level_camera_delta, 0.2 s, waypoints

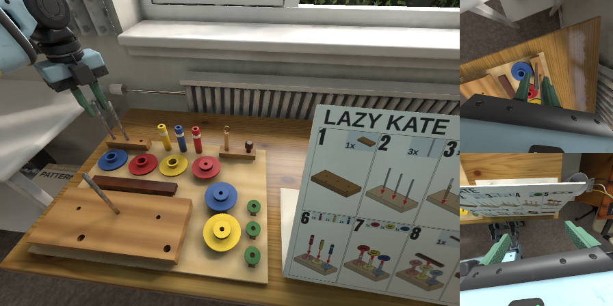R 409 67 99, 0 100 0, 100 0 5, 110. L -331 274 417, 1 100 0, 60 0 80, 24. Base. Head -3 46. Camera 410, 0 72 69, 100 0 0

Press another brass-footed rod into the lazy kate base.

R500500500 L500505500 B500500500
